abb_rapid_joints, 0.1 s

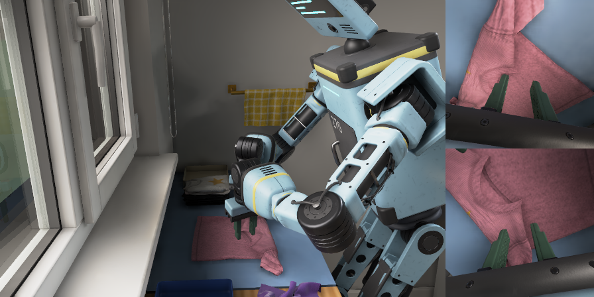R joints 54 15 -58 108 38 -105 -9, 389 -35 824, 7 7 -99, 96 -26 5, 35. L joints 67 37 -71 112 -119 81 1, 402 106 825, 2 -23 -97, 92 38 -7, 35. Torso joints 464. Base. Camera 474 1174 1416, -1 -95 -30, -100 2 -3
T_ROB_R: MoveAbsJ [53.9,15.4,-58.3,108.3,37.6,-105.4,-8.5], vmax, fine, tool0;
T_ROB_R: g_MoveTo 35.0;
T_ROB_L: MoveAbsJ [67.2,37.2,-70.9,112.2,-119.3,81.3,1.1], vmax, fine, tool0;
T_ROB_L: g_MoveTo 35.4;
Set_torso [464.2];
Set_base [0.0,0.0,0.0];

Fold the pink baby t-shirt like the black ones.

T_ROB_R: MoveAbsJ [53.0,14.9,-58.1,106.8,37.9,-104.0,-8.6], vmax, fine, tool0;
T_ROB_L: MoveAbsJ [64.9,38.0,-72.3,116.3,-124.1,81.8,6.9], vmax, fine, tool0;
